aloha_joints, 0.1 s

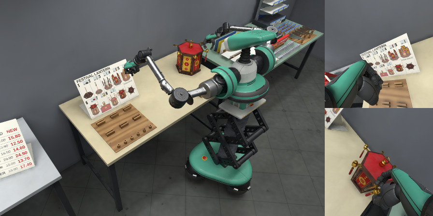R joints 125 67 -107 115 85 -59 30, 518 -208 250, 0 0 -100, 93 37 0, 30, tips 15 24 124, 24 69 126, 6 70 125, -10 40 66, -21 39 59. L joints 113 87 -80 91 73 -81 28, 495 552 329, 1 0 -100, -90 -44 -1, 0, tips 21 -44 80, 17 -46 124, 6 -44 74, -10 -40 67, -22 -39 60. Torso joints 223. Base. Camera -646 1263 1323, 55 -47 -69, -63 -77 3
[1.964, 1.525, -1.392, 1.590, 1.283, -1.414, 0.485, 0.00, 0.021, -0.044, 0.080, 0.017, -0.046, 0.124, 0.006, -0.044, 0.074, -0.010, -0.040, 0.067, -0.022, -0.039, 0.060, 2.173, 1.175, -1.869, 2.011, 1.482, -1.030, 0.515, 0.32, 0.015, 0.024, 0.124, 0.024, 0.069, 0.126, 0.006, 0.070, 0.125, -0.010, 0.040, 0.066, -0.021, 0.039, 0.059, 0.223, 0.000, 0.000, 0.000]

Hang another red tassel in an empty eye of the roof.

[1.964, 1.526, -1.392, 1.590, 1.283, -1.414, 0.485, 0.00, 0.022, -0.044, 0.080, 0.017, -0.048, 0.124, 0.006, -0.044, 0.074, -0.010, -0.040, 0.066, -0.022, -0.039, 0.060, 2.157, 1.211, -1.839, 2.041, 1.585, -1.008, 0.325, 0.31, 0.015, 0.024, 0.125, 0.024, 0.069, 0.126, 0.006, 0.069, 0.125, -0.010, 0.040, 0.066, -0.021, 0.039, 0.059, 0.223, 0.000, 0.000, 0.000]
